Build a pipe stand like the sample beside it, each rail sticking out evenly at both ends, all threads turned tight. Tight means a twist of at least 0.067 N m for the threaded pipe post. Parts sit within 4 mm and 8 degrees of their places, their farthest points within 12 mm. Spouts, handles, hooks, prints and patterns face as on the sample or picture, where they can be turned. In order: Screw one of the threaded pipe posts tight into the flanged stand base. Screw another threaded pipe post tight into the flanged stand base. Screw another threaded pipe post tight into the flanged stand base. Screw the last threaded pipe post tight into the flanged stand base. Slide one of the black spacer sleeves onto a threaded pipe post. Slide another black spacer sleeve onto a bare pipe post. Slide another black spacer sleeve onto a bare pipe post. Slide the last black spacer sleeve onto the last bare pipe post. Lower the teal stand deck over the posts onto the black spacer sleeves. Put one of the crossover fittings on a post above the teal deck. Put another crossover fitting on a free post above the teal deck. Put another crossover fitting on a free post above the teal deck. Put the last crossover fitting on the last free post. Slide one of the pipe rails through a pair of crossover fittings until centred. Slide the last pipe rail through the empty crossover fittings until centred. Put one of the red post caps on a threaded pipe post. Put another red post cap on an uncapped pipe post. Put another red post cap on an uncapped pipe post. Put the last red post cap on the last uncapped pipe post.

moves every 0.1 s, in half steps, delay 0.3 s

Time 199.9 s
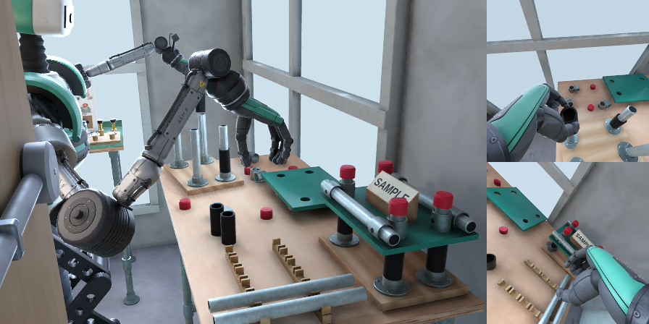C518 R510571470499600500589500545044t515518625i521577626m503576626r487577622l472579609e443580419 L462568665522584451413495452017t519475624i514432625m506455563r490457556l478458551e355552647

L498512498508500499500
L498514500
L500512500t507472490i489528487
Lt513473490i487527487
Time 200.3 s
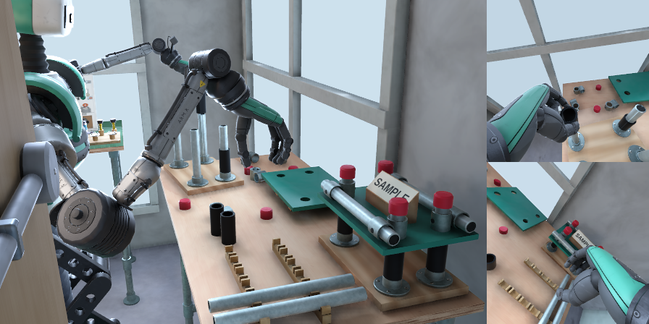C518 R510571470500600500589500545044t515518625i521577626m503576626r487577622l472579609e443580419 L462570665525588460414501450017t518475624i518431626m506455563r490457556l478458551e351549646

L502510500t516473491i488528487
Lt517473490i493530486
Li500529488
L494510501i504527490
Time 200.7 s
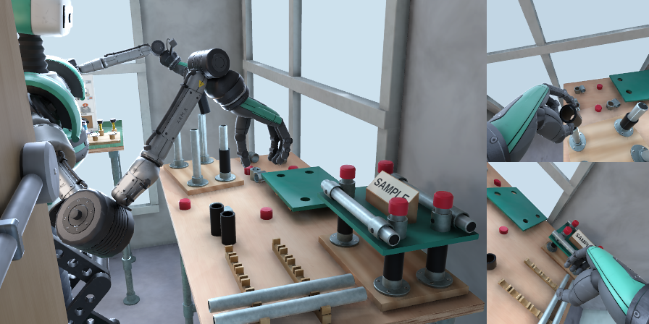C518 R510571470500600500589500545044t515518625i521577626m503576626r487577622l472579609e443580419 L462571665525589461414503450013t508472623i528434625m506455563r490457556l478458551e350548646

L494492499t503470489
L496478497t501471490i498529488
L500478498
L500488498
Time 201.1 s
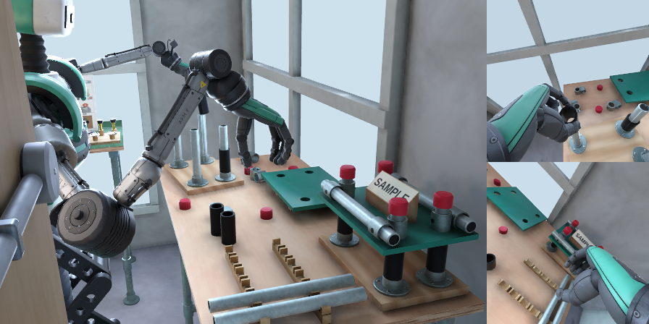C518 R510571470499600500589501545044t515518625i521577626m503576626r487577622l472579609e443580419 L463571665526589462414503450016t522475624i522433625m506455563r490457556l478458551e350548646

hold
hold
L500498498505500505500
L501498496513500510500
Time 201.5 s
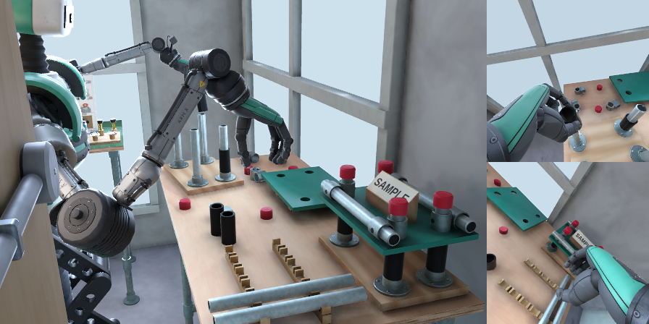C518 R510571470499600500589500545044t515518625i521577626m503576626r487577622l472579609e443580419 L462568665525589461414502450016t521475624i519433625m506455563r490457556l478458551e351549646

L503496494518500515500
L503496494520502517500
L503498494518502515500
L503498496514500512500
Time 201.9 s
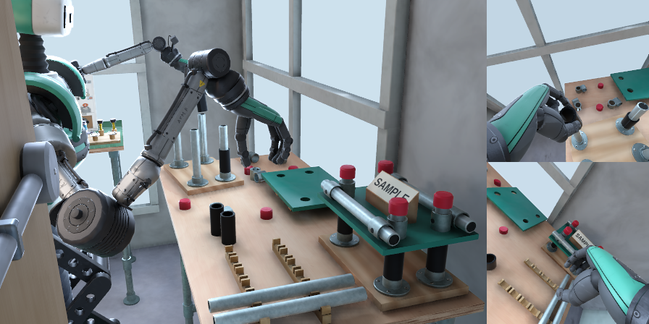C518 R510571470500600500589500545044t515518625i521577626m503576626r487577622l472579609e443580419 L462569665522591465414501450016t521475624i519433625m506455563r490457556l478458551e353550646

L500498498509500507500
hold
hold
hold
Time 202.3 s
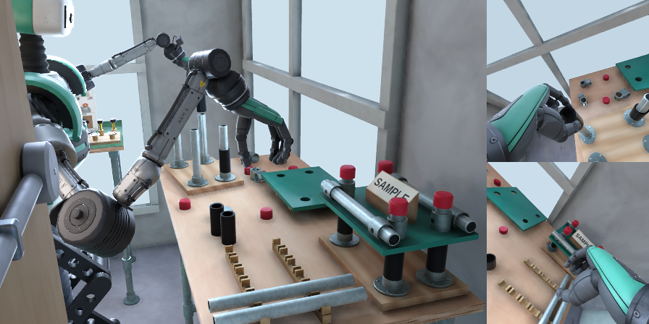C518 R510571470499600500589500545044t515518625i521577626m503576626r487577622l472579609e443580419 L462569664511597477413498450016t521475624i519433625m506455563r490457556l478458551e359555647

L500502500t500472490
L500508500
L500512500
L498514500
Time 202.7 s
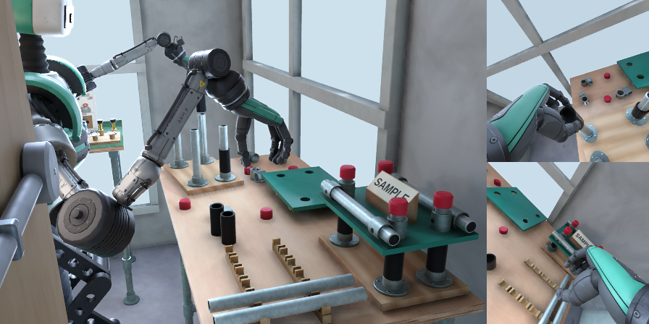C518 R510571470500600500589500545044t515518625i521577626m503576626r487577622l472579609e443580419 L462569664510597478413498450016t522475624i519433625m506455563r490457556l478458551e359555647

L498512500
L498508500
hold
hold
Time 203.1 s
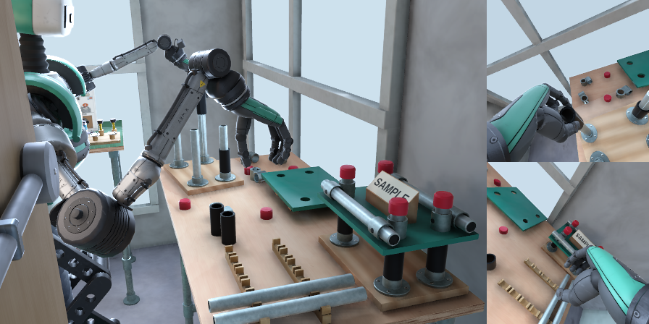C518 R510571470499600500589500545044t515518625i521577626m503576626r487577622l472579609e443580419 L462571664510597478413498450016t520475624i519433625m506455563r490457556l478458551e358555647

L500498500
hold
L500500500498500500500
L500512500490500497500
L498530502483500491500
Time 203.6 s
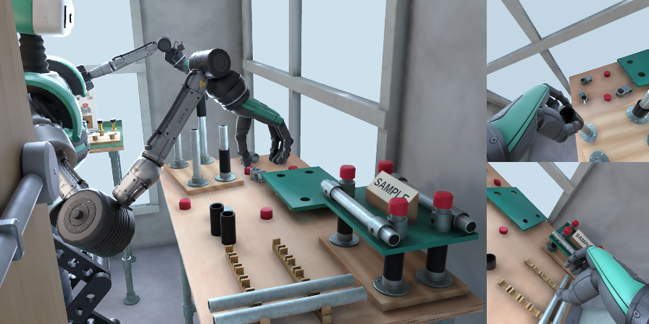C518 R510571470499600500589500545044t515518625i521577626m503576626r487577622l472579609e443580419 L462573664510597478413498450016t520475624i519433625m506455563r490457556l478458551e358554647

L495548503476500486500
L495558505470498482500
L495562505466498481500
L497564506468498481500
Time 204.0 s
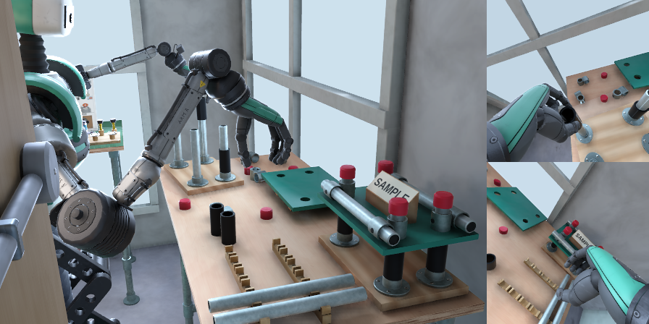C518 R510571470499600500589500545044t515518625i521577626m503576626r487577622l472579609e443580419 L462578664514594470413497451016t520475624i519433625m506455563r490457556l478458551e356553647

L497578506478498487500
L497590504485498492500
L498590502
L498580500498500498500
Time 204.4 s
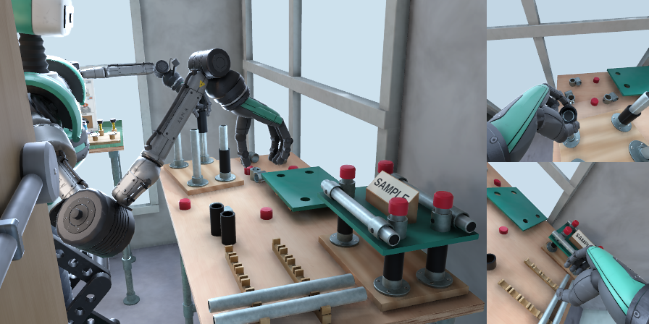C518 R510571470500600500589500545044t515518625i521577626m503576626r487577622l472579609e443580419 L462591665526583450413498450016t520475624i519433625m506455563r490457556l478458551e350549646

L498554500
L498526500
L498508500
L498502500t500479494i500524491
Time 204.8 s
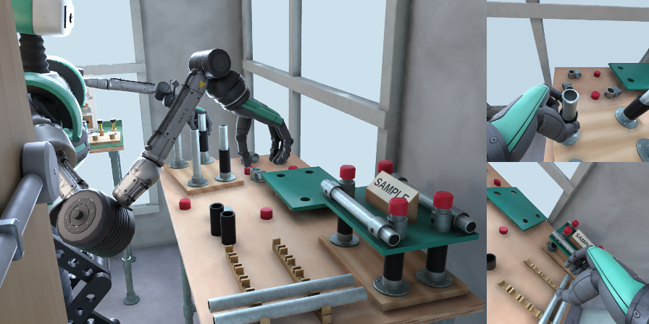C518 R510571470499600500589500545044t515518625i521577626m503576626r487577622l472579609e443580419 L463609665528580447413498450016t520475624i519433625m506455563r490457556l478458551e351553646

Lt500493499i499508498
L498502502t500501500i501500500
Lt500501500i501499500
Lt500501500i501499500
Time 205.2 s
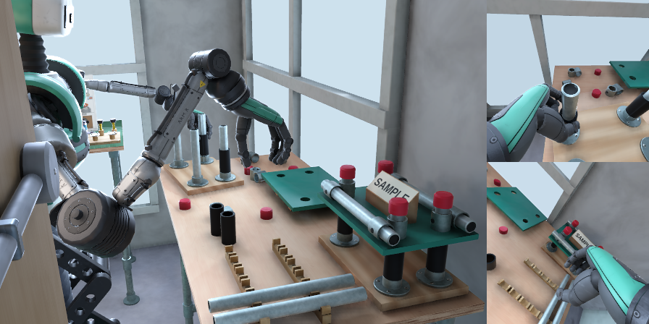C518 R510571470499600500589500545044t515518625i521577626m503576626r487577622l472579609e443580419 L463611665529580447413498450016t520475624i518433625m506455563r490457556l478458551e352555646

Lt500502500i500499500
Lt499506500i500495500m500501502r500501501l500501501
Lt497510500i498488500m500501506r500500503l500500503
Lt496508500i496488499m500502507r500502506l500501504
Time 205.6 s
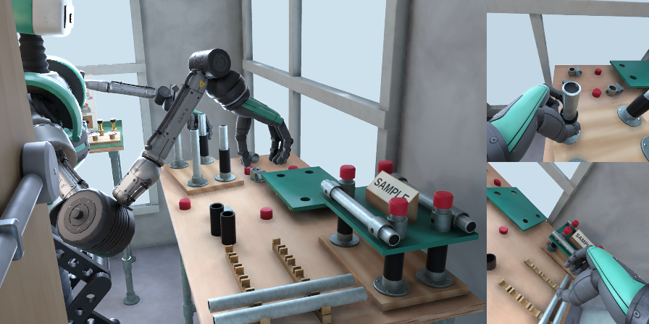C518 R510571470500600500589500545044t515518625i521577626m503576626r487577622l472579609e443580419 L462611665529580447413498450020t520478624i519429626m506455563r490457556l478458551e352555646

Lt496505500i496494499m500501507r500501503l501502506
Li498500500m500500506r500503504
Lr500502504l500501502
Lt499500500l500500502
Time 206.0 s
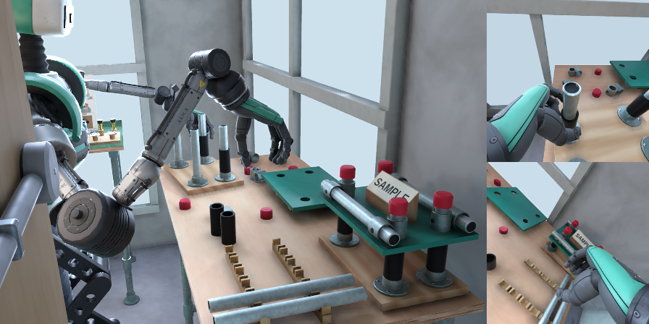C518 R510571470500600500589500545044t515518625i521577626m503576626r487577622l472579609e443580419 L462611665529580447413498450034t517486624i516418625m506457570r490459561l478459555e352555646

Lm500500501
Lm500500501r500499502
hold
hold
L500472500l501501501
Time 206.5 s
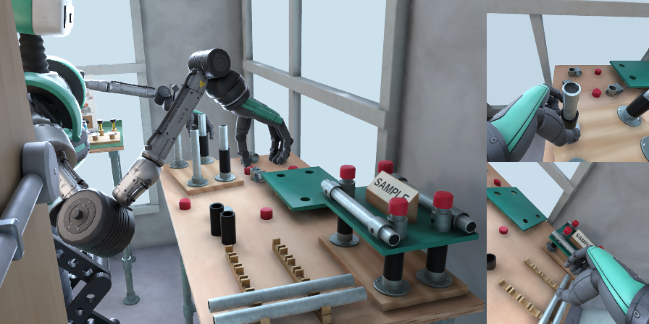C518 R510571470500600500589500545044t515518625i521577626m503576626r487577622l472579609e443580419 L462611665529580447413498450034t515487624i515420626m506457574r490460566l478460559e352555646

L500442500
L500414500
L501402496
L501398494
L502406484500502500500t500501500i500499500
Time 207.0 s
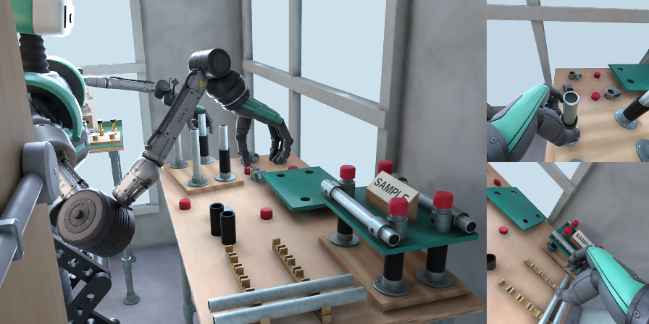C518 R510571470499600500589500545044t515518625i521577626m503576626r487577622l472579609e443580419 L462603665529580447413498450034t515487624i515420626m506457574r490460566l479461560e351552646

L509438455500506500500
L513470425498508500500
L516490405498510500500
L515496395500512498500
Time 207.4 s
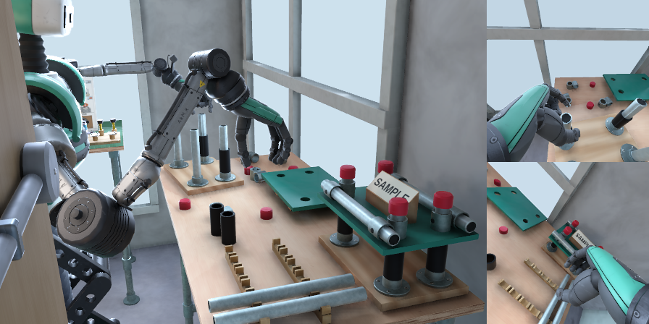C518 R510571470500600500589500545044t515518625i521577626m503576626r487577622l472579609e443580419 L463583662528580447413498451034t515487624i515419626m506457574r490460566l479461560e349548646

L516500393500512498500
L518500393500512500500
L518500393498512500500
L518502393498512500500
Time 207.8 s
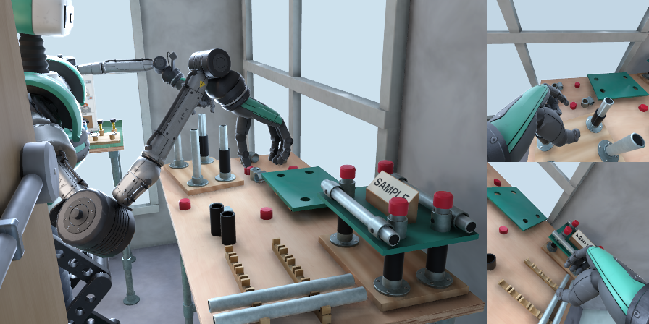C518 R510571470499600500589500545044t515518625i521577626m503576626r487577622l472579609e443580419 L466581639524580445409499458035t515488624i515419626m506457574r490460566l479461560e348545645

L517502395500512498500
L517504395500512498500e534542505
L515510395500512498500
L517518395500512500500
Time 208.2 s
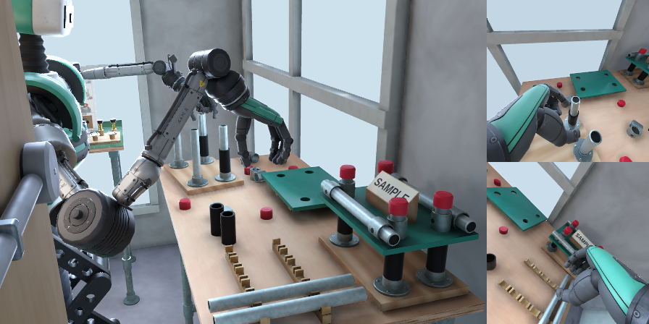C518 R510571470500600500589500545044t515518625i521577626m503576626r487577622l472579609e443580419 L469582619520580443406498466035t515488624i515419626m506457574r490460566l479461560e351550646

L517528399498510500500
L516532401498510500500
L515534399500512500500
L515536399500512498500
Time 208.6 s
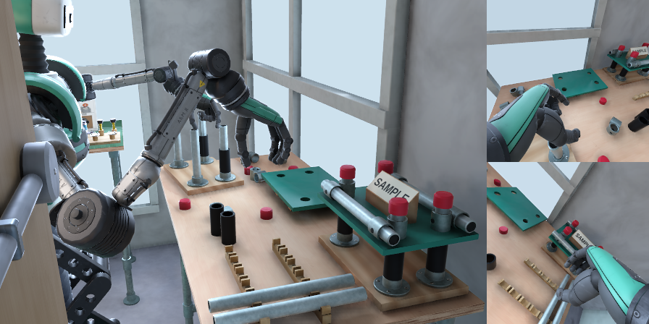C518 R510571470500600500589500545044t515518625i521577626m503576626r487577622l472579609e443580419 L472585597515580442403499474035t515488624i515419626m506457574r490460566l479461560e360561647

L515536399500510498500
L516536401500510498500
L516534401500510500500
L516536401500510500500
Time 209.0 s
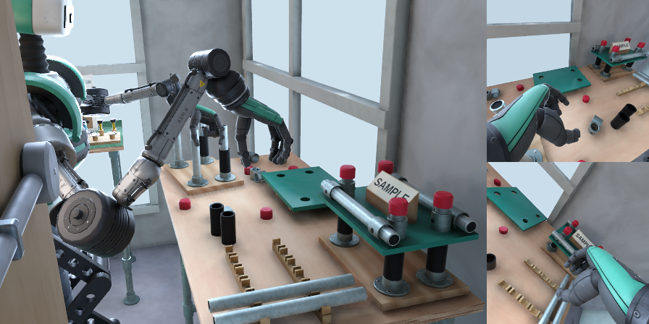C518 R510571470500600500589500545044t515518625i521577626m503576626r487577622l472579609e443580419 L476592576511580440402500482035t515488624i515419626m506457574r490460566l479461560e373573643

L515536399500510498500e561540456
L515536399500512498500
L514534401500512498500
L514534403500510500500
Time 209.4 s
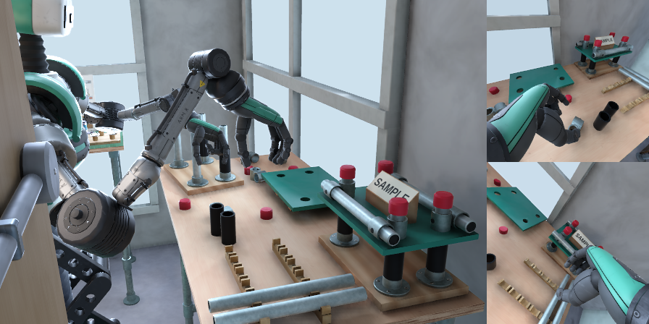C518 R510571470500600500589500545044t515518625i521577626m503576626r487577622l472579609e443580419 L479600555506580440401500489035t515488624i515419626m506457574r490460566l479461560e386584636

L512530417500508500500
L509522437500506500500
L505512464
hold
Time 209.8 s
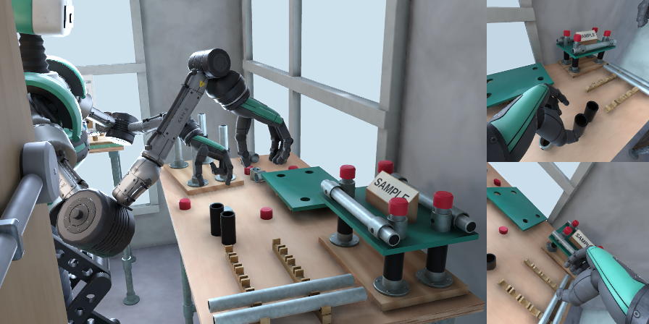C518 R510571470500600500589500545044t515518625i521577626m503576626r487577622l472579609e443580419 L482608532501580440400500498035t515488624i515419626m506457574r490460566l479461560e401593622

hold
hold
L500526502
L500552500
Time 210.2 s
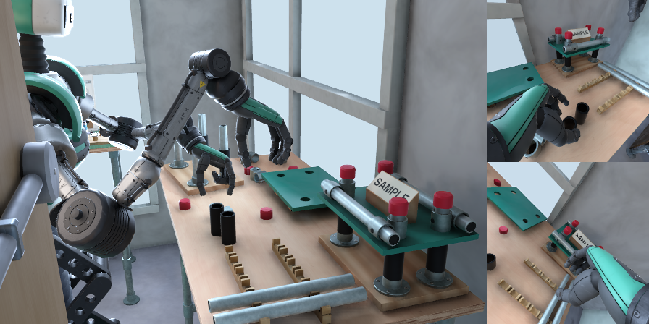C518 R510571470500600500589500545044t515518625i521577626m503576626r487577622l472579609e443580419 L483610527500580440400500500035t515488624i515419626m506457574r490460566l479461560e403595618

L500558500
L500548500
L500528500500500498500
L500510500
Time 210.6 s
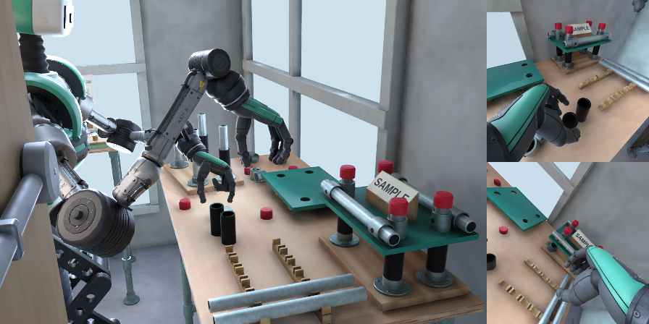C518 R510571470499600500589500545044t515518625i521577626m503576626r487577622l472579609e443580419 L483617527500580440400500500035t515488624i515419626m506457574r490460566l479461560e401596618

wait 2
Lt500495500i500505500
hold
Lt500495500
Lt500496500i500506500
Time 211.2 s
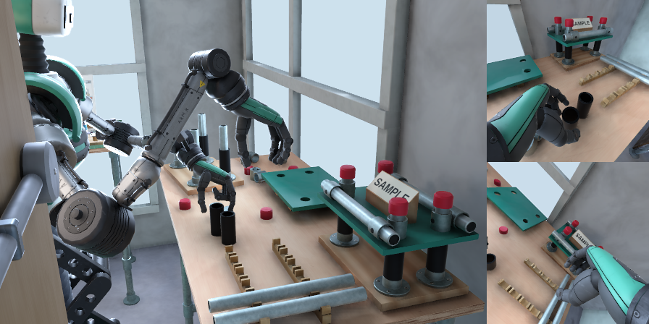C518 R510571470500600500589500545044t515518625i521577626m503576626r487577622l472579609e443580419 L483622527501580440400501500035t515488624i515419626m506457574r490460566l479461560e399599617

Lt500496500i500506500
Li500506500
Lt500496500i500506500
Lt499500500i500506500
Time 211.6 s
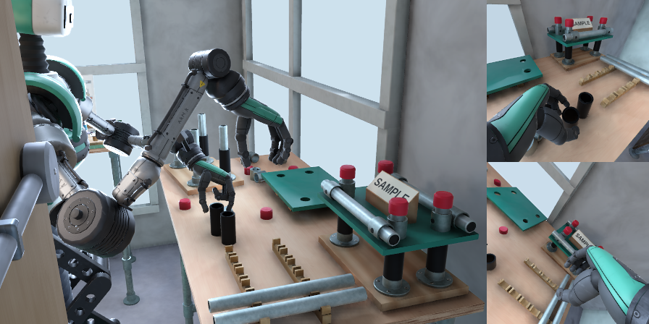C518 R510571470500600500589500545044t515518625i521577626m503576626r487577622l472579609e443580419 L483622527501580440400501500027t515482624i515424626m506457574r490460566l479461560e399599617

Lt500499500i500502499
Lt501488498i501513497m500500498r500500498l500500499
Lt502475494i503523492m500500497r500500497l500500497
Lt503468490i504530488l501500497
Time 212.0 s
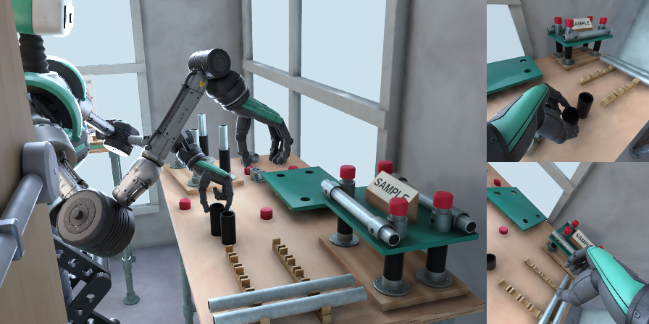C518 R510571470500600500589500545044t515518625i521577626m503576626r487577622l472579609e443580419 L483622527501580440400501500022t515481624i515430626m506457574r490460566l479461560e399599617

Lm500500497r500500497
Lt503468489i506530488m500500497r500500497l501499497
Lm500500497
Lt502469490m500500497r500500497
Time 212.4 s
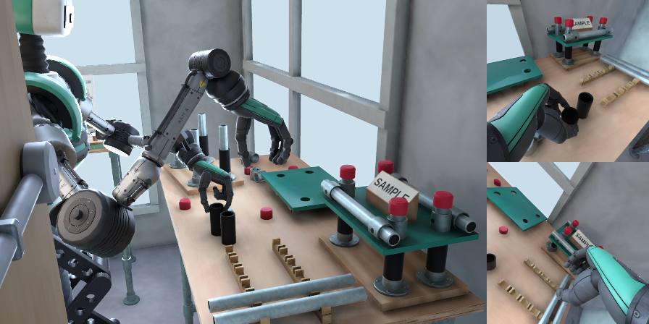C518 R510571470500600500589500545044t515518625i521577626m503576626r487577622l472579609e443580419 L483622527501580440400501500019t515478624i515433625m507456571r490460563l479461557e399599617

Lm500500497r500500497l500500498
L500486502e505490507
L499462506m500500497r500499497l500500498
L495442521
L487434549
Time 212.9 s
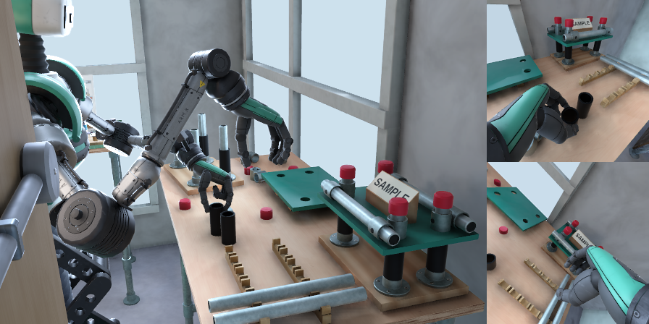C518 R510571470500600500589500545044t515518625i521577626m503576626r487577622l472579609e443580419 L483622527501580440400501500018t515478624i514433625m507456567r490460560l479460554e399599617

L479434572m500499498r500499499l500499499
L478436584
L477440588
L477440590r499499499l500499499
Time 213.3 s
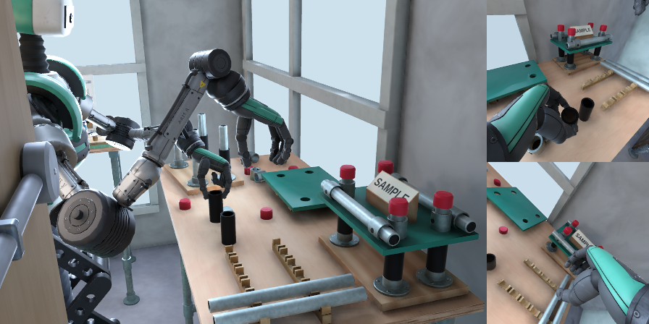C518 R510571470499600500589500545044t515518625i521577626m503576626r487577622l472579609e443580419 L482610534501580440400501499018t514478624i515433625m507456564r490459557l479460552e397592625

L477440588
L477440588e445444547
L477442588
L477440590
